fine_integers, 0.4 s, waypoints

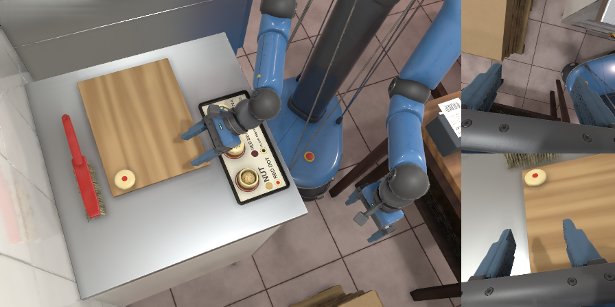R 618 -116 986, 67 -43 -61, -54 -84 0, 65. L 503 333 981, 12 3 -99, -49 -87 -9, 94. Base. Camera 955 122 1986, -36 -14 -92, -58 81 10
61806,-11591,98635,25069,-7270,12399,6495,50307,33273,98146,-29697,7941,-1712,9400,0,0,0

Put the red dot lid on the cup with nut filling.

70238,-17342,97846,26588,-4214,13222,6495,50291,33304,98142,-29697,7939,-1711,9400,0,3,0
